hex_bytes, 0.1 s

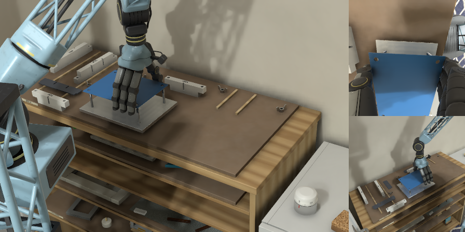R -162 921 1573, 0 100 -2, -56 -2 -83, 152, tips 0 -94 175, 30 91 178, 0 91 178, -30 91 178. Camera 1010, -3 54 84, 100 6 0

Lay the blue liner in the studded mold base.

8037F4829800800800095800800800800800800800800800800800800
